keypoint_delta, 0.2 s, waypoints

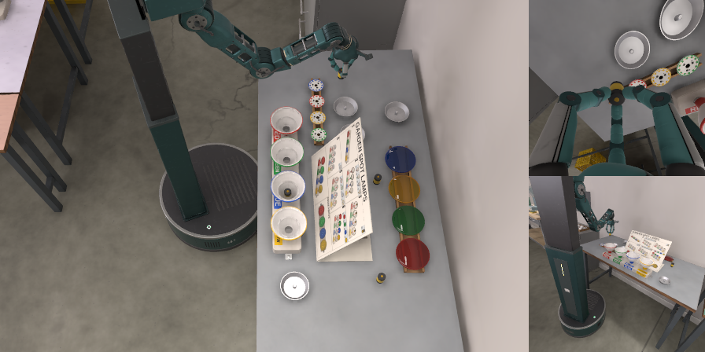R 255 1568 1293, 0 100 0, -85 0 -53, 21, tips 0 -19 152, 16 9 152, -16 9 152. Base. Camera 1741, -2 88 47, 100 3 0

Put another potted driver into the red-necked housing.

R458491458486499493510499512t500510496i487492493m513492493 B500500500
